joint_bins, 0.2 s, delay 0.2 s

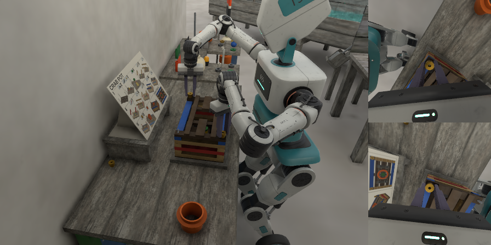R joints 125 43 -120 103 -67 80 146, 450 -219 186, 0 0 -100, -100 7 0, 29. L joints 93 41 -75 126 102 -102 -155, 333 140 186, 0 0 -100, 88 48 0, 29. Torso joints 314. Base. Camera 548 1055 900, -4 -81 -58, -100 5 -1

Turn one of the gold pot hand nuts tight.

128 128 128 128 128 128 128 83 128 128 128 128 128 128 128 87 128 128 128 128
